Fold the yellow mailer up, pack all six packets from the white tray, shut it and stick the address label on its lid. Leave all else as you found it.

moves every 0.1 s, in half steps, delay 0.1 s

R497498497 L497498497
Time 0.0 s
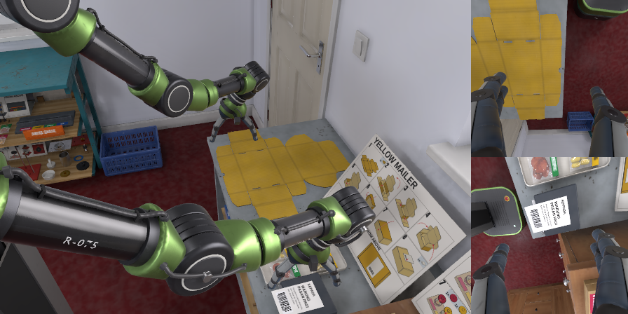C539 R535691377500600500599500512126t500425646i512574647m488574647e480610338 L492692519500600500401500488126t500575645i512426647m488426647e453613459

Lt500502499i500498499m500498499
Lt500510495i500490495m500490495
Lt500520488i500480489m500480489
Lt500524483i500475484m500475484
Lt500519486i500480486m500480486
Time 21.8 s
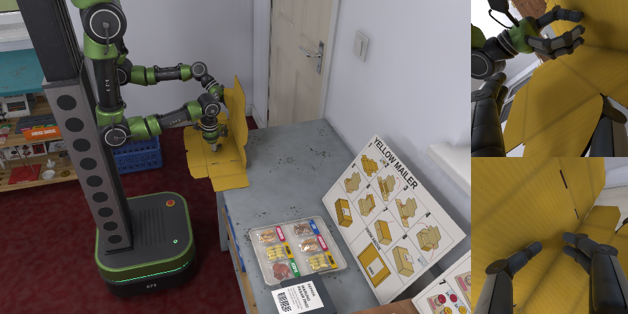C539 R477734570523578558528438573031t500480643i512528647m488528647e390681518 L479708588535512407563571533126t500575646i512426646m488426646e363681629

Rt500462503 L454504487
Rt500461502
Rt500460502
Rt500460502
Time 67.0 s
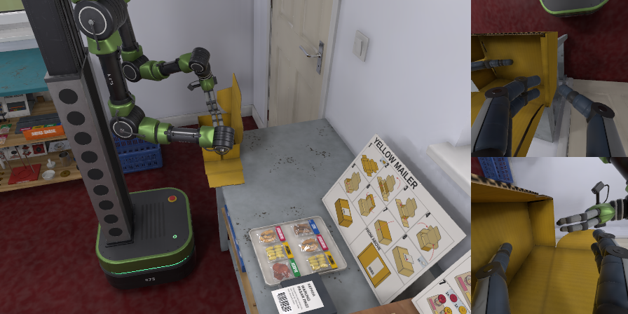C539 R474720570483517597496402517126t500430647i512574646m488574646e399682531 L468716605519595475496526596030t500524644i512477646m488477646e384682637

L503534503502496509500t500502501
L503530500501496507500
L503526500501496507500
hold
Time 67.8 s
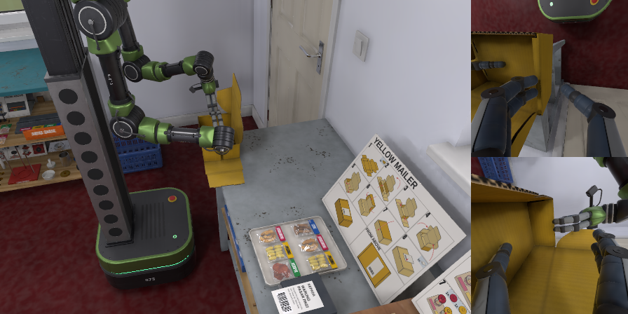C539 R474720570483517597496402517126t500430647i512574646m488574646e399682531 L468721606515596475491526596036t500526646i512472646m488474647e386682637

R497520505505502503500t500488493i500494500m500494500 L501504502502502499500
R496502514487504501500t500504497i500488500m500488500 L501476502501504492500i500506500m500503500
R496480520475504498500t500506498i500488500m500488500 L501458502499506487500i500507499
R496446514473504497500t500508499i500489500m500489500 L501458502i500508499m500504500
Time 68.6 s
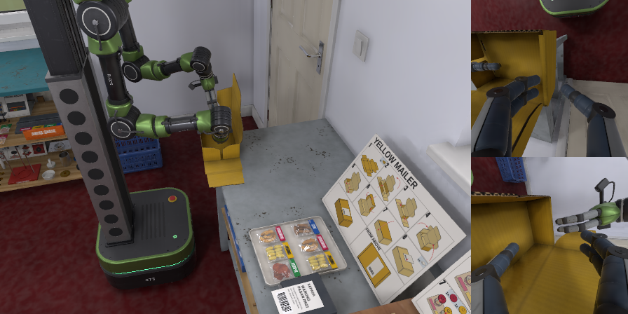C539 R474710571486537592495407536090t500445646i512553647m488553647e396682531 L469715604520594472496529595033t500526646i512477647m488476647e384682637

R510440406498512494500t500512500i500489500m500489500 L509478407468490497500
R507460374504516489500t500512500i500489500m500489500 L513500414471488504500i500499500
R499478362507518483500t500512500i500488500m500488500 L512526426479486513500
R488496356507520483500t500512500i500488500m500488500 L514556440489486521500
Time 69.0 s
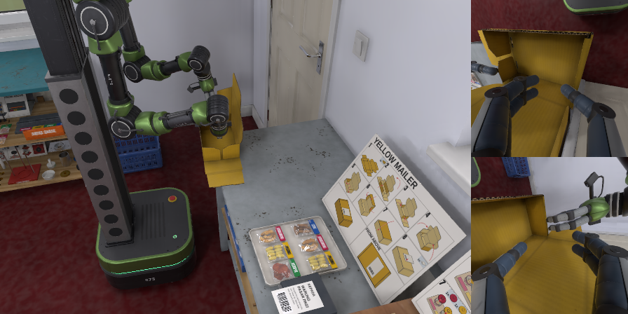C539 R476700557494539592494408539064t500459646i512540647m488540647e396682532 L471712590523588459491544589034t500526646i512475647m488475647e388682635

R479514358507518486500t500512500i500488500m500488500 L513580448496486525500
R465536363506516492500t500505499i500496499m500496499 L514594456498488525500
R453556374507512496500t500501500i500499500m500499500 L511594461500490521500
R438574387510508502500t500505499i500496499m500496499 L507580475499492514500
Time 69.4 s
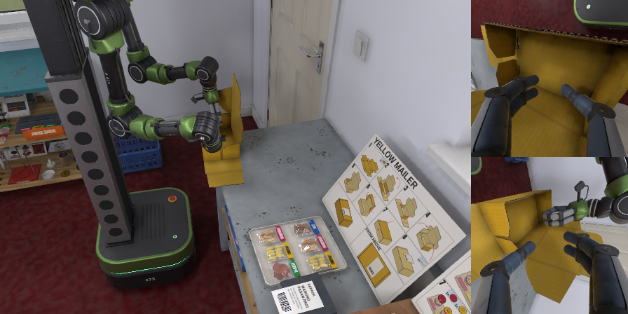C539 R474702535505536593491407536042t500470645i512529647m488529647e396682533 L473724581515589458479545587034t500526646i512475647m488475647e395681630

R434578407511504504500t500515496i500488498m500488498 L502564487
R449558439508502503500t500503500i500496500m500496500 L497552497
Rm500500501 L497542500
L497532503
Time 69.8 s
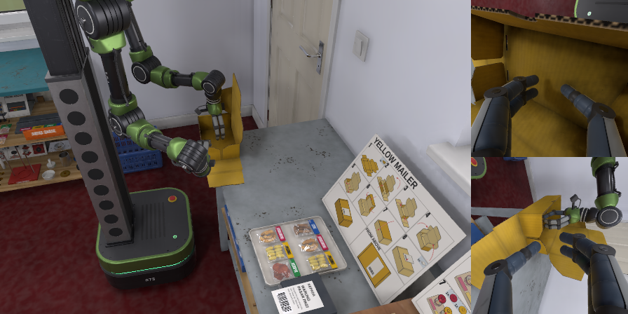C539 R466712521508530595493405531028t500478644i512523646m488523646e397682533 L474734579512590458475544586031t500523644i512475647m488475647e397680630

R496506498
Ri500501500m500501500 Lt500508504
Lt500511505
Lt500514506
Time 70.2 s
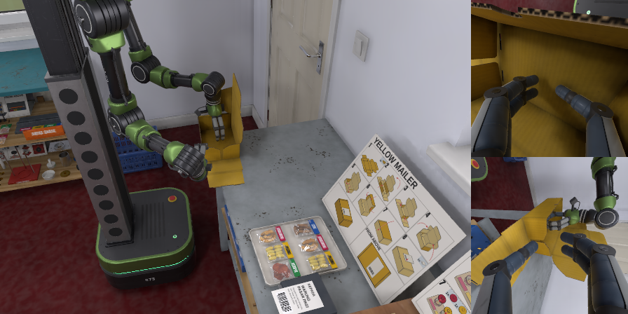C539 R464713521508531595494405531035t500473645i512525646m488526647e397682533 L474735580512590459474543586025t500517642i512475647m488475647e397680630

Lt500516506
Lt500518506
Lt500519506
R504502499 Lt500521506
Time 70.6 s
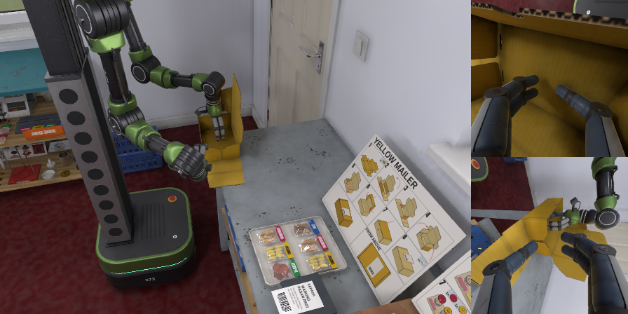C539 R464714521508531595494405531035t500473645i512526646m488526647e397682533 L474735580513590459474543587026t500518643i512475647m488475647e397680629

Lt500522506
Lt500524506
Lt500525505
Lt500526505
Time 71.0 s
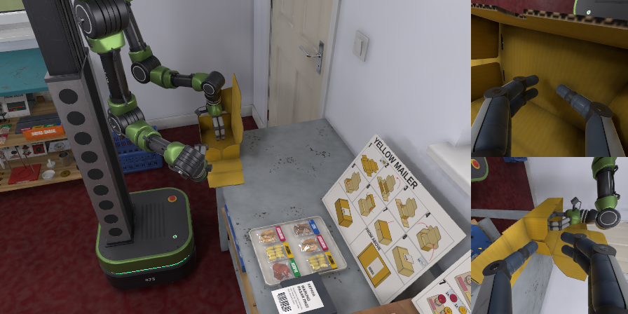C539 R465714520508530595494405531035t500473645i512526646m488526647e398682533 L474734579513590459475543587028t500520644i512475647m488475647e397680629

Lt500527505
L497526497t500528505
Lt500529505
R493518483503500503500 Lt500529504
R478542460504498507500
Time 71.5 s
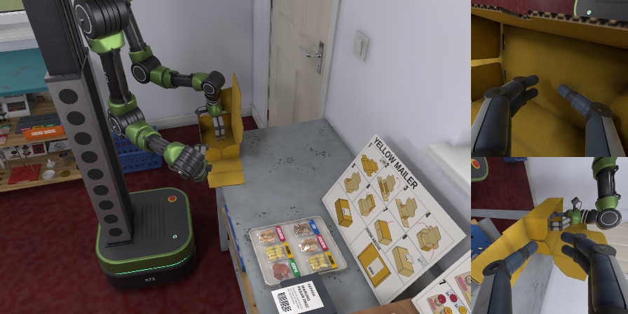C539 R464714520508530595494405531035t500473645i512526646m488526647e398682533 L474734579513590459475543587030t500522645i512475647m488475647e397680629

R471568440508494512500 Lt500530503
R470584430512490514500
R478590439511490512500 Lt500531503
R486590459
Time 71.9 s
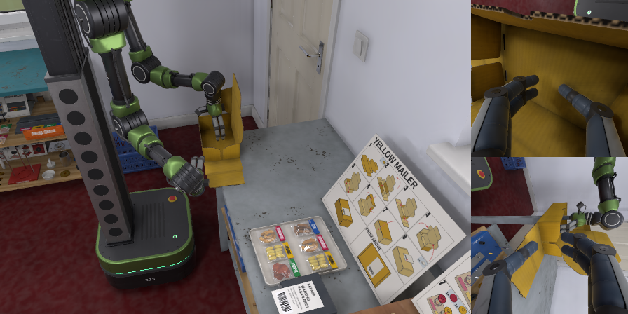C539 R460725510502525597498403525035t500473645i512526646m488526647e404682526 L474734579513590459475543587031t500523645i512475647m488475647e397680629

R494584481 Lt500531503
R499578496 Lt500531502
R510560502498500501500 Lt500532502
R525540504
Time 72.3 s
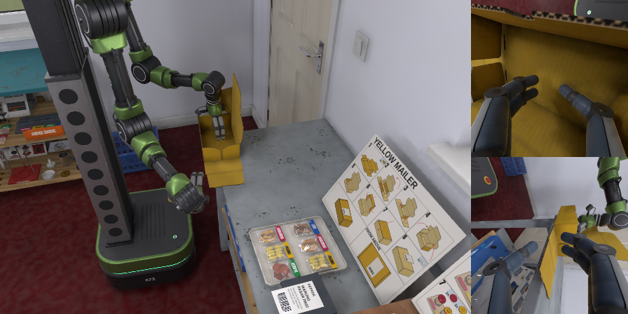C539 R459738508501524597500403524035t500473645i512526646m488526647e407682522 L474734578513590459475543587032t500524645i512475647m488475647e397680629

R546520507 Lt500532502
R563508511
R566500511 Lt500532502
R555494511
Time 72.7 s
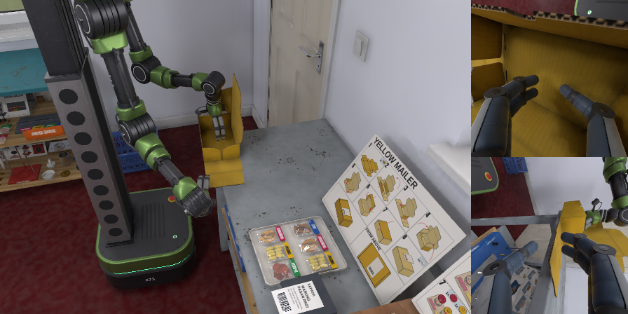C539 R467740509500524597500403524035t500473645i512526646m488526647e411681518 L474733578513590459475543587032t500525645i512475647m488475647e397680629

R538480507
R521464506
R510450502
R504444502
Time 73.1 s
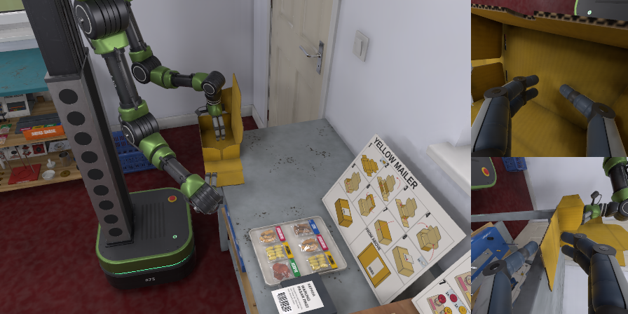C539 R471736510501524597500403524035t500473645i512526646m488526647e413681518 L474733578513590459475543587033t500525645i512475647m488475647e397680629

R508448509490500501500
R517456520477500501500
R528462529466500501500
R533466535460500500500
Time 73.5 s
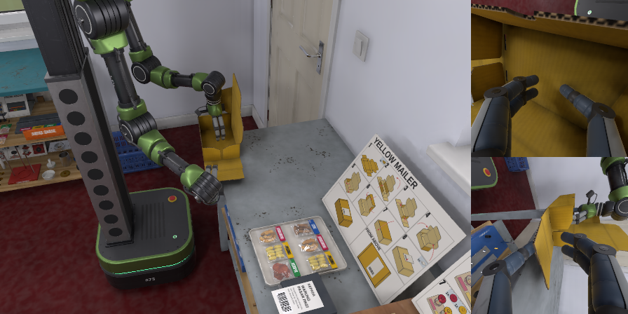C539 R473729512500533594500406533036t500473645i512526646m488526647e410681522 L474733578513590459475543587033t500525645i512475647m488475647e397680629

R542458535
R550446539492500499500
R546448531506500500500
hold
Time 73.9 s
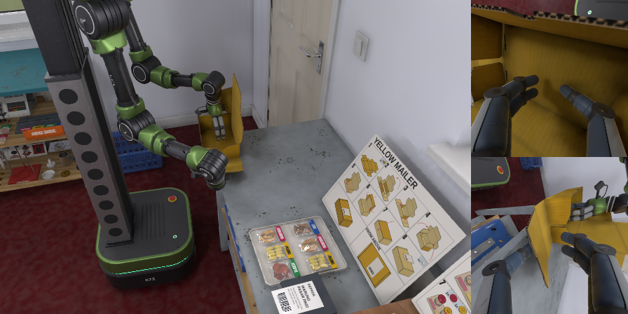C539 R480722517501543590500410543037t500472646i512526646m488526647e409682524 L474733578513590459475543586033t500525645i512475647m488475647e398680629

hold
Rt500502500
R503498503
hold
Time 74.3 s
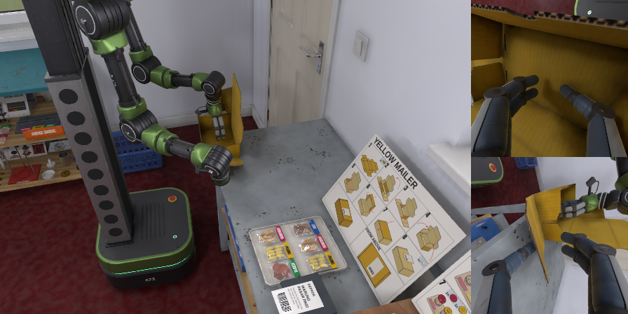C539 R481720518500541591500409541036t500472646i512526646m488526647e411681523 L474733578513590459475543587033t500525645i512475647m488475647e397680629

hold
hold
R503500503
R504500505t500502500
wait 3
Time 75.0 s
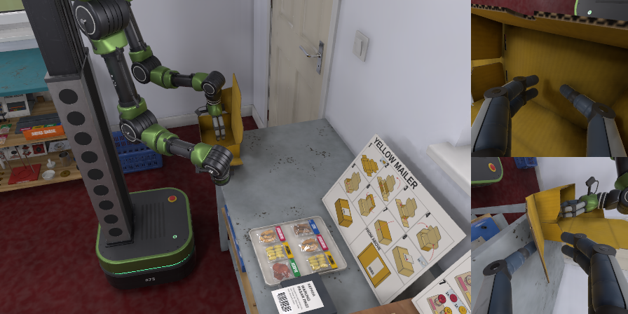C539 R482720518501540591500409540035t500473646i512526646m488526647e411681523 L474733578513590459475543587033t500525645i512475647m488475647e397680629

R506482516508500501500t500501499
R510464529517502498500
R507450542527502497500
R500446548534504494500
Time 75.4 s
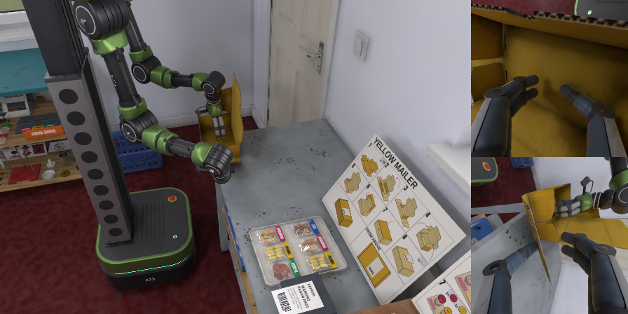C539 R482715521501534594500406534035t500473645i512526646m488526647e411681523 L474733578513590459475543587033t500525645i512475647m488475647e397680629

R492448555539504493500
R489454560542506493500t500501500
R490462565541504496500
R490470567544500499500
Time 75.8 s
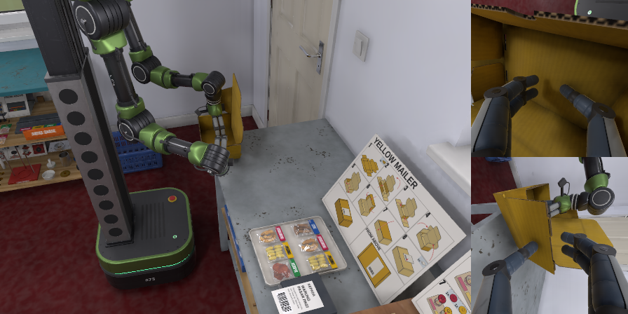C539 R481707530504514599497401514035t500473645i512526646m488526647e407682526 L474733578513590459475543587033t500525645i512475647m488475647e397680629

R490478570547496502500
R493490568549494505500
R495516549537494505500t500500501
R498544528
